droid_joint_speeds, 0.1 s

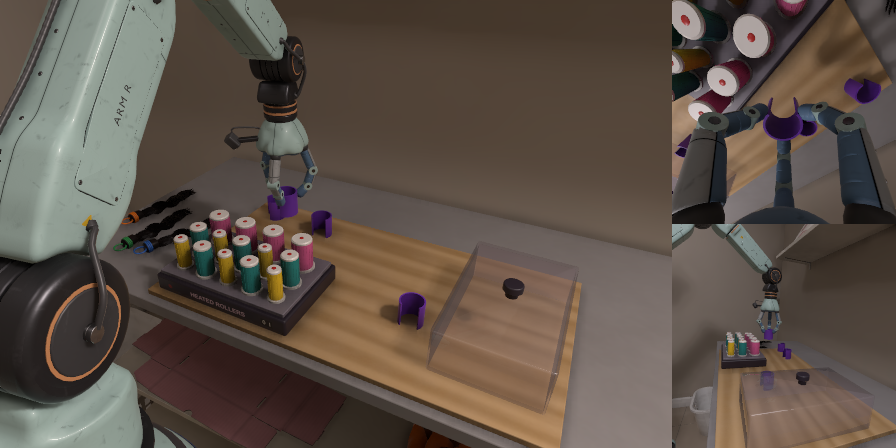R joints -2 28 91 -1 52 -2, 524 16 152, 1 0 -100, 100 7 1, 39, tips 0 -29 146, 23 13 146, -24 13 146. Torso joints 277. Base. Camera -235 -344 578, 81 27 -51, 32 -95 0

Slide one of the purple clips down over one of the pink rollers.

[-0.40, -0.28, 0.30, -0.09, 0.01, -1.08, 0.83, 0.000, 0.000, 0.000, 0.000, 0.000, 0.000, 0.000, 0.000, 0.000, 0.000, 0.000, 0.000, 0.00]
